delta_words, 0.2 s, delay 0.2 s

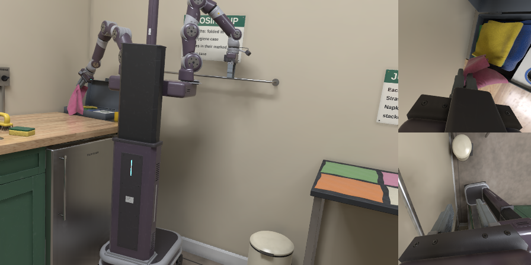R 177 -3 1837, 0 100 0, -29 0 -96, 54. L -826 158 2274, -58 77 27, 69 64 -34, 9. Base. Camera 1270, 2 18 98, 100 -9 0

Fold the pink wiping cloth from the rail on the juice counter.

R right 0 tipaway 0 L left 34 down 5 away 64 tipaway 1 tipleft 3 close 4 B500500500
